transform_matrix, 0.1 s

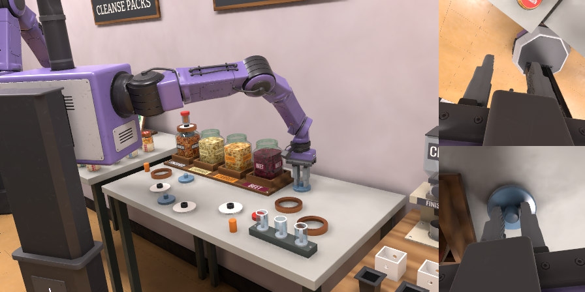R 478 -566 17, 0 0 -100, -25 -97 0, 24. L 379 330 262, 0 0 -100, 0 -100 0, 46. Base. Camera -824 -778 593, 89 35 -30, 34 -94 -9
right matrix: 0.969 -0.246 0.003 0.478 -0.246 -0.969 0.001 -0.566 0.003 -0.002 -1.000 0.017; gripper: 0.024
left matrix: 1.000 0.000 -0.002 0.379 0.000 -1.000 -0.001 0.330 -0.002 0.001 -1.000 0.262; gripper: 0.046
base: 0.000 0.000 0.000

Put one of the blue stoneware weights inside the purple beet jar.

right matrix: 0.969 -0.246 0.002 0.478 -0.246 -0.969 0.001 -0.566 0.001 -0.002 -1.000 0.017; gripper: 0.007
left matrix: 1.000 0.000 -0.003 0.380 0.000 -1.000 -0.001 0.330 -0.003 0.001 -1.000 0.262
